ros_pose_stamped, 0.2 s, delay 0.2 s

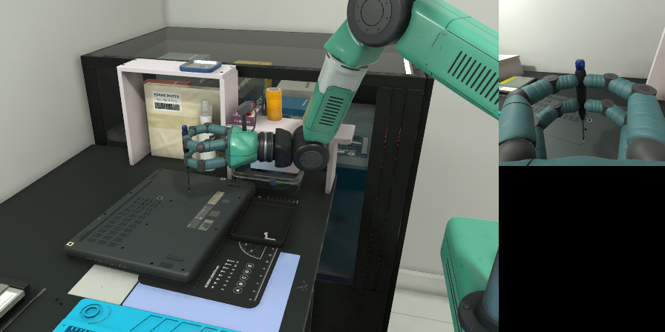R 285 655 939, -22 98 0, 98 22 0, 5, tips 19 -11 130, 18 10 130, -18 10 130, -18 -11 130. Camera -444 314 1280, 87 24 -44, 27 -96 0
pose: {position: {x: 0.2850, y: 0.6555, z: 0.9387}, orientation: {x: -0.441, y: -0.552, z: -0.441, w: 0.553}}
gripper: {position: 0.0050}
thumb: {thumb_x: 0.0186, thumb_y: -0.0111, thumb_z: 0.1297}
index: {index_x: 0.0184, index_y: 0.0099, index_z: 0.1302}
middle: {middle_x: -0.0184, middle_y: 0.0103, middle_z: 0.1300}
ring: {ring_x: -0.0184, ring_y: -0.0112, ring_z: 0.1298}

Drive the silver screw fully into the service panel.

pose: {position: {x: 0.2801, y: 0.6971, z: 0.9272}, orientation: {x: -0.416, y: -0.571, z: -0.417, w: 0.572}}
gripper: {position: 0.0000}
thumb: {thumb_x: 0.0185, thumb_y: -0.0004, thumb_z: 0.1227}
index: {index_x: 0.0184, index_y: -0.0082, index_z: 0.1187}
middle: {middle_x: -0.0184, middle_y: -0.0088, middle_z: 0.1175}
ring: {ring_x: -0.0184, ring_y: 0.0096, ring_z: 0.1139}
